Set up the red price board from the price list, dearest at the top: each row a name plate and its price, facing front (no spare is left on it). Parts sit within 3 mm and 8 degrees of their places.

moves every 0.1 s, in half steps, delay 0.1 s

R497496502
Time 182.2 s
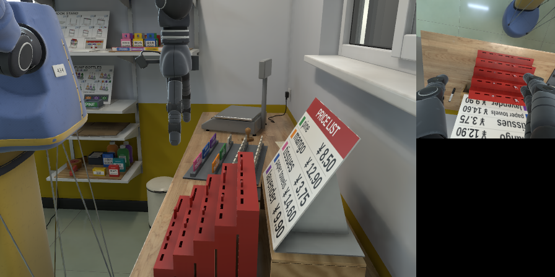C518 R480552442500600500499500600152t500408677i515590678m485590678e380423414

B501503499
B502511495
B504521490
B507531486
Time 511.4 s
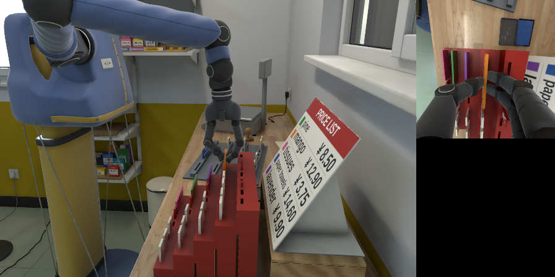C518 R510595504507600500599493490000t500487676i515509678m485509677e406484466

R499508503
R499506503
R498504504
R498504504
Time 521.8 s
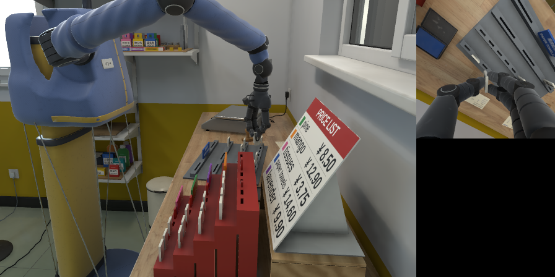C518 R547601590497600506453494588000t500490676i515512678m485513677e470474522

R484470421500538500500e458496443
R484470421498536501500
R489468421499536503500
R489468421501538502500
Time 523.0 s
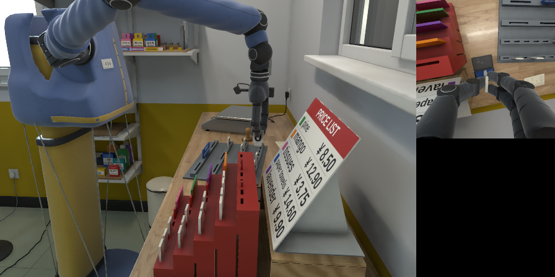C518 R540584536502600507535493594000t500490676i515512678m485513677e440472489

R484478421498538501500e464508470
R484478421498536501500e465508472
R484480421500536500500e466508473
R483482419500538500500e467510475
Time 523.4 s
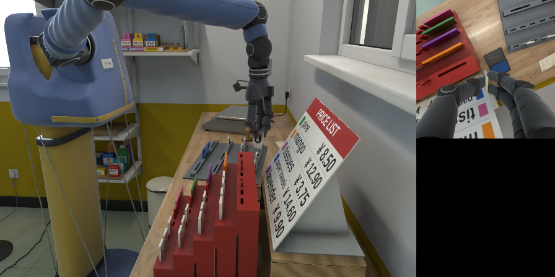C518 R537579518503600506559493580000t500490676i515512678m485513677e431473482

R481484419498538501500e467504480
R481484419498538501500e470486488
R482484418497536499500e470486488
R480486414497536499500e472500484
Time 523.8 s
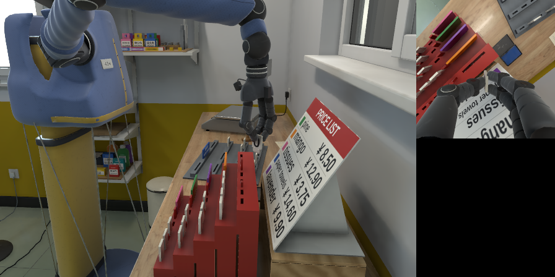C518 R533577500504600505580493560000t500490676i515512678m485513677e423472477

R478488414498538501500e474512483
R476490410500538500500e476514482
R476492407500536500500t500524487i500479490m500480491e477514484
R474494404498536501500
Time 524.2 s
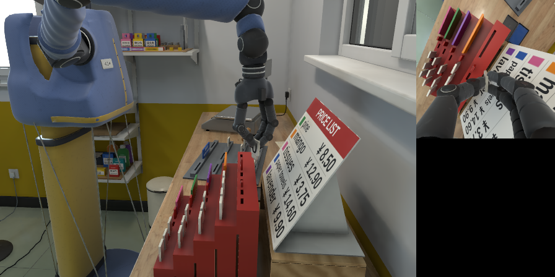C518 R529575480506600504593493535000t500490676i515512678m485513677e416472473

R473496405498538501500
R472498403497536499500
R468502401497534499500e486516487
R469504407498530501500e493516492
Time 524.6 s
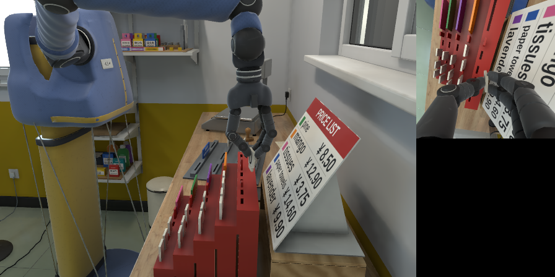C518 R522575455506600502600494506000t500490676i515512678m485513677e408476469

R474506416498524501500e500518496
R478510430497514499500e502516496
R482512446497504499500
R486514469
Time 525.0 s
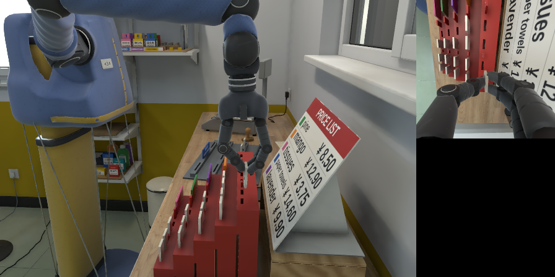C518 R517577439506600501599494491000t500490676i515512678m485513677e407478468

R492514486
R496510498
R498504501
R498500504
